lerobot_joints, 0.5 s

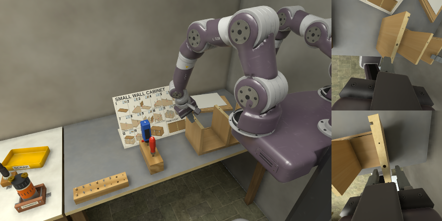R joints 2 62 8 103 2 7 -3, 431 -203 990, 0 0 -100, -2 -100 0, 48. L joints 16 22 72 65 53 32 -58, 417 191 1039, 11 -41 -91, 8 -90 42, 0. Torso joints 961. Base. Camera -297 594 1659, 77 -29 -57, -36 -93 -2
{"right_j1.pos": 2.4, "right_j2.pos": 62.3, "right_j3.pos": 8.2, "right_j4.pos": 102.5, "right_j5.pos": 1.6, "right_j6.pos": 6.9, "right_j7.pos": -2.7, "right_grip.pos": 51, "left_j1.pos": 15.7, "left_j2.pos": 22.5, "left_j3.pos": 72.4, "left_j4.pos": 64.5, "left_j5.pos": 52.6, "left_j6.pos": 32.3, "left_j7.pos": -58.0, "left_grip.pos": 0, "t1.pos": 961.2, "forward.pos": 0.0, "left.pos": 0.0, "turn_left.pos": 0.0}

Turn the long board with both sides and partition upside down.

{"right_j1.pos": 11.8, "right_j2.pos": 44.7, "right_j3.pos": 26.2, "right_j4.pos": 100.7, "right_j5.pos": 55.7, "right_j6.pos": 11.8, "right_j7.pos": -63.2, "right_grip.pos": 51, "left_j1.pos": 15.6, "left_j2.pos": 17.2, "left_j3.pos": 76.2, "left_j4.pos": 66.1, "left_j5.pos": 54.5, "left_j6.pos": 28.2, "left_j7.pos": -62.6, "left_grip.pos": 0, "t1.pos": 961.5, "forward.pos": -0.1, "left.pos": 0.0, "turn_left.pos": 0.0}
